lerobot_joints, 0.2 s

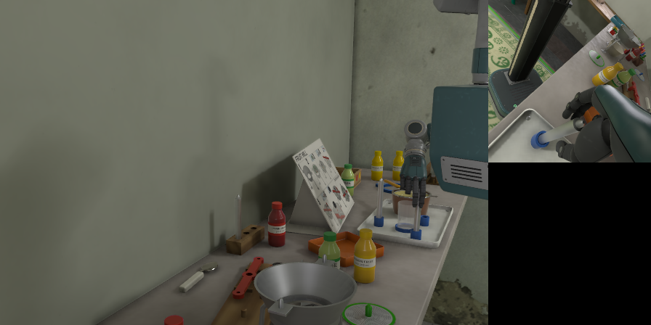R joints 39 75 -48 106 113 -89 -97, 361 -288 124, -1 0 -100, -53 85 0, 34, tips 14 23 124, 24 70 125, 6 73 124, -10 41 62, -22 40 55. Torso joints 732. Base. Camera -405 1024 540, 76 -62 -20, -63 -77 -1
{"j1.pos": 38.8, "j2.pos": 75.0, "j3.pos": -48.3, "j4.pos": 105.7, "j5.pos": 113.0, "j6.pos": -89.3, "j7.pos": -96.8, "grip.pos": 35, "thumb_x.pos": 14.0, "thumb_y.pos": 22.9, "thumb_z.pos": 123.8, "index_x.pos": 23.8, "index_y.pos": 70.4, "index_z.pos": 124.8, "middle_x.pos": 5.9, "middle_y.pos": 73.0, "middle_z.pos": 124.2, "ring_x.pos": -9.6, "ring_y.pos": 41.0, "ring_z.pos": 61.9, "little_x.pos": -21.7, "little_y.pos": 39.9, "little_z.pos": 55.3, "t1.pos": 732.1, "forward.pos": 0.0, "left.pos": 0.0, "turn_left.pos": 0.0}

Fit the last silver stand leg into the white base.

{"j1.pos": 42.2, "j2.pos": 76.3, "j3.pos": -45.6, "j4.pos": 107.5, "j5.pos": 116.4, "j6.pos": -93.7, "j7.pos": -93.2, "grip.pos": 35, "thumb_x.pos": 14.4, "thumb_y.pos": 22.6, "thumb_z.pos": 124.3, "index_x.pos": 23.8, "index_y.pos": 70.8, "index_z.pos": 125.8, "middle_x.pos": 5.9, "middle_y.pos": 71.6, "middle_z.pos": 125.2, "ring_x.pos": -9.7, "ring_y.pos": 40.6, "ring_z.pos": 63.7, "little_x.pos": -21.5, "little_y.pos": 39.8, "little_z.pos": 57.0, "t1.pos": 732.2, "forward.pos": 0.1, "left.pos": 0.0, "turn_left.pos": 0.0}
